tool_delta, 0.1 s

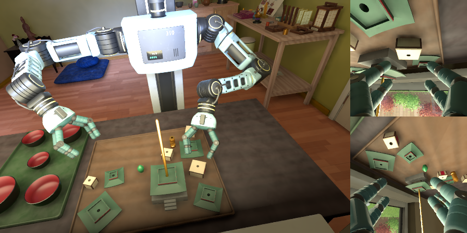R -318 398 401, 56 78 -27, 44 0 90, 71, tips 18 -43 131, 19 43 131, -19 42 131, -19 -42 131. L 41 484 413, -23 69 -68, 95 0 -32, 58, tips 19 37 131, 19 -37 131, -19 -37 131, -19 37 131. Base. Camera 567, -5 62 79, 100 8 0

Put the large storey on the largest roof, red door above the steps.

R500500500500500500499t500500500i500500500m500500500r500500500 L506500527500500500501t500501500i500500499m500500499r500500499 B500500500
